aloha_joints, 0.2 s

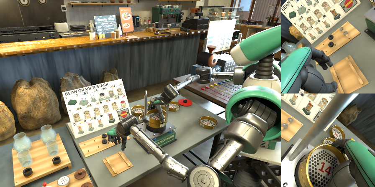R joints 87 6 -88 88 46 -102 105, 505 64 176, -5 0 -100, 89 -45 -4, 96, tips 16 -17 120, 21 113 119, 4 113 121, -13 112 119, -28 109 99. L joints 30 56 -15 96 66 -67 -11, 549 352 154, 0 1 -100, -91 41 0, 37, tips 15 -21 125, 24 -73 126, 6 -73 125, -10 -40 66, -21 -39 59. Torso joints 235. Base. Camera 107 890 790, 47 -76 -45, -85 -53 1
[0.531, 0.979, -0.257, 1.681, 1.155, -1.175, -0.197, 0.38, 0.015, -0.021, 0.125, 0.024, -0.073, 0.126, 0.006, -0.073, 0.125, -0.010, -0.040, 0.066, -0.021, -0.039, 0.059, 1.518, 0.110, -1.536, 1.539, 0.810, -1.772, 1.826, 1.00, 0.016, -0.017, 0.120, 0.021, 0.113, 0.119, 0.004, 0.113, 0.121, -0.013, 0.112, 0.119, -0.028, 0.109, 0.099, 0.235, 0.000, 0.000, 0.000]

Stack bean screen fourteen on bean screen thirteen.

[0.531, 0.979, -0.257, 1.680, 1.155, -1.175, -0.197, 0.38, 0.015, -0.021, 0.125, 0.024, -0.073, 0.125, 0.006, -0.073, 0.126, -0.010, -0.040, 0.066, -0.021, -0.039, 0.059, 1.511, 0.109, -1.541, 1.535, 0.803, -1.765, 1.828, 1.00, 0.016, -0.002, 0.124, 0.020, 0.099, 0.123, 0.004, 0.108, 0.122, -0.013, 0.111, 0.119, -0.028, 0.109, 0.099, 0.235, 0.000, 0.000, 0.000]
